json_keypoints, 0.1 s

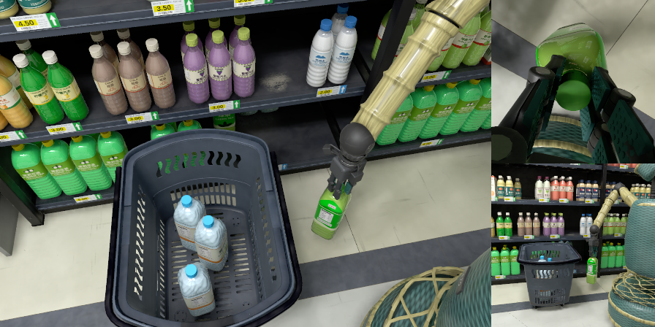R 532 -210 348, 0 0 -100, -48 -88 0, 27. Camera 417 471 1353, 32 -48 -81, -83 -56 0
{"arm": {"points": [532.6, -209.7, 468.2, 543.5, -188.7, 348.2, 520.8, -230.3, 348.2]}}

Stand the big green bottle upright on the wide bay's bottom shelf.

{"arm": {"points": [535.2, -214.0, 426.9, 544.2, -197.4, 306.9, 525.1, -229.9, 306.9]}}
